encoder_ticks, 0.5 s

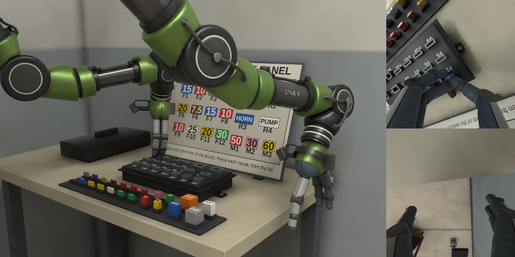R joints 18 37 40 -13 -116 -19, 569 -400 5, 0 0 -100, 100 0 0, 126, tips 0 -75 146, 12 74 147, -12 74 147. L joints -22 23 75 -28 -94 -111, 570 51 62, -21 -11 -97, 60 77 -22, 0, tips 0 6 141, 12 -13 146, -12 -4 143. Torso joints 752. Base. Camera -225 -773 376, 73 64 -22, 66 -75 -1
2250,2474,2507,1906,730,1828,126,0,-75,146,12,74,147,-12,74,147,1798,2315,2897,1734,983,780,0,0,6,141,12,-13,146,-12,-4,143,752,0,0,2048

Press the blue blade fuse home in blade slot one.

2250,2473,2508,1906,730,1828,126,0,-75,146,12,74,147,-12,74,147,1792,2295,2952,1731,1005,702,9,0,14,145,12,-13,146,-12,-13,147,753,0,0,2048
